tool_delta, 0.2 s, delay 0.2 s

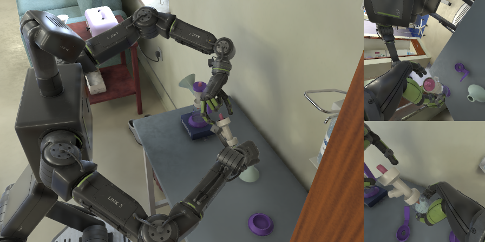R 187 921 838, -17 85 51, 87 -11 47, 44, tips 16 17 124, 23 76 125, 6 76 125, -10 42 56, -22 42 51. L 131 820 918, 42 76 -49, 85 -15 50, 59, tips 16 -10 125, 24 -84 125, 7 -84 125, -10 -42 61, -21 -39 55. Base. Camera 1095, 0 68 74, 100 0 0

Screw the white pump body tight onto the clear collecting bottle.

R501498502466500510485t502536489i498480496m500483495r500500500l500500500 L500501500505504401499t499500500i500500500m500500500r500502504l500500503 B500500500
